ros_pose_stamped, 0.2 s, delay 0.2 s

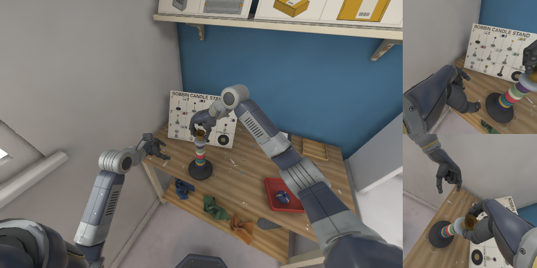R 555 54 265, 0 0 -100, 40 92 0, 28, tips 14 25 124, 23 69 125, 6 68 125, -10 40 60, -21 39 54. L 511 205 196, 30 -56 -77, -88 -48 0, 43, tips 16 -7 125, 15 -87 126, 6 -44 74, -10 -40 66, -21 -38 59. Base. Camera 115 7 706, 71 7 -70, 10 -100 0
right_pose: {position: {x: 0.5553, y: 0.0536, z: 0.2646}, orientation: {x: -0.206, y: -0.979, z: 0.001, w: 0.002}}
right_gripper: {position: 0.0285}
right_thumb: {thumb_x: 0.0144, thumb_y: 0.0250, thumb_z: 0.1240}
right_index: {index_x: 0.0234, index_y: 0.0689, index_z: 0.1249}
right_middle: {middle_x: 0.0058, middle_y: 0.0681, middle_z: 0.1247}
right_ring: {ring_x: -0.0096, ring_y: 0.0401, ring_z: 0.0597}
right_little: {little_x: -0.0210, little_y: 0.0392, little_z: 0.0541}
left_pose: {position: {x: 0.5108, y: 0.2049, z: 0.1962}, orientation: {x: 0.808, y: -0.480, z: 0.292, w: 0.175}}
left_gripper: {position: 0.0432}
left_thumb: {thumb_x: 0.0156, thumb_y: -0.0071, thumb_z: 0.1245}
left_index: {index_x: 0.0153, index_y: -0.0867, index_z: 0.1256}
left_middle: {middle_x: 0.0064, middle_y: -0.0437, middle_z: 0.0738}
left_ring: {ring_x: -0.0098, ring_y: -0.0399, ring_z: 0.0661}
left_little: {little_x: -0.0211, little_y: -0.0385, little_z: 0.0592}
base: {forward: 0.0000, left: 0.0000, turn_left: 0.000}

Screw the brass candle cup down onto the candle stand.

right_pose: {position: {x: 0.5555, y: 0.0550, z: 0.2643}, orientation: {x: -0.587, y: -0.809, z: 0.003, w: 0.001}}
right_gripper: {position: 0.0135}
right_thumb: {thumb_x: 0.0166, thumb_y: 0.0380, thumb_z: 0.1211}
right_index: {index_x: 0.0227, index_y: 0.0625, index_z: 0.1238}
right_middle: {middle_x: 0.0056, middle_y: 0.0625, middle_z: 0.1235}
right_ring: {ring_x: -0.0096, ring_y: 0.0411, ring_z: 0.0573}
right_little: {little_x: -0.0210, little_y: 0.0403, little_z: 0.0518}
left_pose: {position: {x: 0.5110, y: 0.2053, z: 0.1960}, orientation: {x: 0.808, y: -0.480, z: 0.292, w: 0.175}}
left_gripper: {position: 0.0434}
left_thumb: {thumb_x: 0.0155, thumb_y: -0.0072, thumb_z: 0.1245}
left_index: {index_x: 0.0153, index_y: -0.0872, index_z: 0.1256}
left_middle: {middle_x: 0.0064, middle_y: -0.0437, middle_z: 0.0739}
left_ring: {ring_x: -0.0098, ring_y: -0.0398, ring_z: 0.0661}
left_little: {little_x: -0.0208, little_y: -0.0385, little_z: 0.0592}
base: {forward: -0.0001, left: 0.0002, turn_left: 0.000}
